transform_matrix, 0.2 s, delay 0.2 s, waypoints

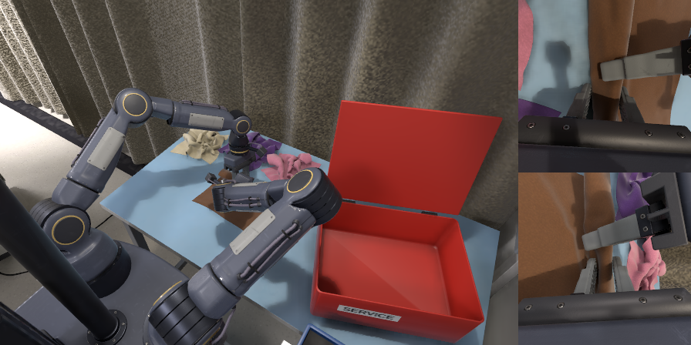R 532 -17 33, 73 20 -65, 67 -7 74, 23. L 547 19 23, -22 -16 -96, -97 10 21, 38. Base. Camera -66 -451 868, 59 38 -72, 54 -84 0
right matrix: -0.107 0.671 0.733 0.532 0.977 -0.067 0.203 -0.017 0.185 0.738 -0.649 0.033; gripper: 0.023
left matrix: -0.065 -0.973 -0.220 0.547 -0.983 0.101 -0.155 0.019 0.173 0.206 -0.963 0.023; gripper: 0.038
base: 0.000 0.000 0.000

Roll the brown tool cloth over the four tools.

right matrix: -0.107 0.672 0.733 0.532 0.977 -0.067 0.203 -0.018 0.185 0.738 -0.649 0.032
left matrix: -0.067 -0.972 -0.224 0.546 -0.982 0.103 -0.157 0.018 0.175 0.209 -0.962 0.022; gripper: 0.034
